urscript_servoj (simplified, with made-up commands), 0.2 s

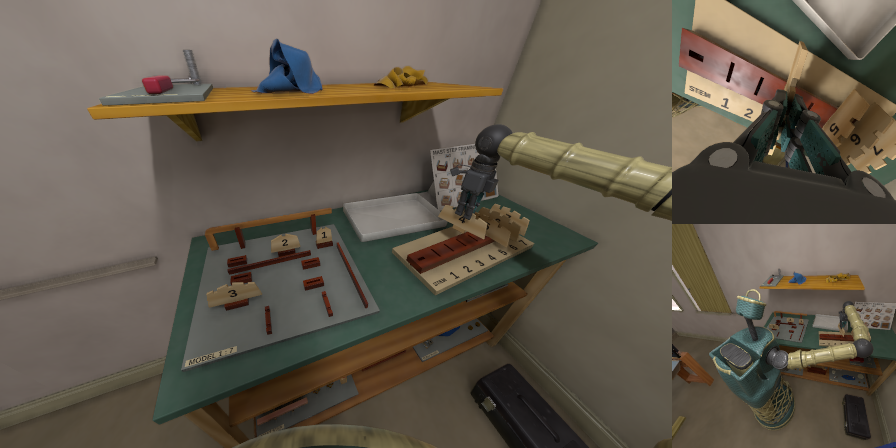R joints 115 57 71 90 -77 -92 -7, 787 -423 1078, 0 1 -100, 61 -79 -1, 6. Torso joints 620. Base. Head 1 36. Camera 138 0 1484, 81 2 -58, 2 -100 0
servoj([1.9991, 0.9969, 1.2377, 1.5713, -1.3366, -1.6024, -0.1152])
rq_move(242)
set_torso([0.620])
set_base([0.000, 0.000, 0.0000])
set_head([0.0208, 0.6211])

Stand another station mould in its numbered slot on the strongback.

servoj([1.9924, 1.0215, 1.2214, 1.5093, -1.3579, -1.5982, -0.0882])
rq_move(255)
set_base([0.000, 0.000, -0.0003])
set_head([0.0196, 0.6210])
